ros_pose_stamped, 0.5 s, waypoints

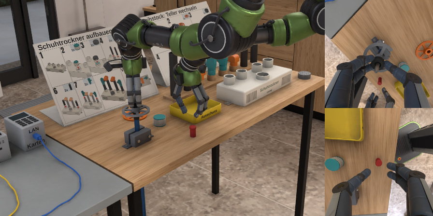R 389 -153 92, -8 0 -100, -92 38 8, 36, tips 0 -27 146, 12 26 147, -12 26 147. L 547 -87 139, -3 8 -100, 31 -95 -9, 19, tips 0 18 144, 12 -18 146, -12 -18 146. Base. Camera 90 1125 685, 27 -87 -41, -96 -27 -5
right_pose: {position: {x: 0.3890, y: -0.1527, z: 0.0918}, orientation: {x: 0.557, y: -0.830, z: -0.022, w: 0.036}}
right_gripper: {position: 0.0357}
right_thumb: {thumb_x: 0.0000, thumb_y: -0.0269, thumb_z: 0.1458}
right_index: {index_x: 0.0115, index_y: 0.0258, index_z: 0.1466}
right_middle: {middle_x: -0.0115, middle_y: 0.0261, middle_z: 0.1467}
left_pose: {position: {x: 0.5475, y: -0.0869, z: 0.1394}, orientation: {x: -0.986, y: -0.159, z: 0.009, w: 0.043}}
left_gripper: {position: 0.0188}
left_thumb: {thumb_x: 0.0000, thumb_y: 0.0179, thumb_z: 0.1443}
left_index: {index_x: 0.0115, index_y: -0.0182, index_z: 0.1459}
left_middle: {middle_x: -0.0115, middle_y: -0.0177, middle_z: 0.1462}
base: {forward: 0.0000, left: 0.0000, turn_left: 0.000}

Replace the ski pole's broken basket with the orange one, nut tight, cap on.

right_pose: {position: {x: 0.3889, y: -0.1526, z: 0.0918}, orientation: {x: 0.557, y: -0.830, z: -0.021, w: 0.036}}
right_gripper: {position: 0.0363}
right_thumb: {thumb_x: 0.0000, thumb_y: -0.0273, thumb_z: 0.1457}
right_index: {index_x: 0.0115, index_y: 0.0257, index_z: 0.1467}
right_middle: {middle_x: -0.0115, middle_y: 0.0265, middle_z: 0.1466}
left_pose: {position: {x: 0.5463, y: -0.0855, z: 0.1401}, orientation: {x: -0.998, y: -0.038, z: 0.003, w: 0.045}}
left_gripper: {position: 0.0330}
left_thumb: {thumb_x: 0.0000, thumb_y: 0.0260, thumb_z: 0.1448}
left_index: {index_x: 0.0115, index_y: -0.0255, index_z: 0.1461}
left_middle: {middle_x: -0.0115, middle_y: -0.0259, middle_z: 0.1464}
base: {forward: -0.0002, left: -0.0001, turn_left: -0.001}
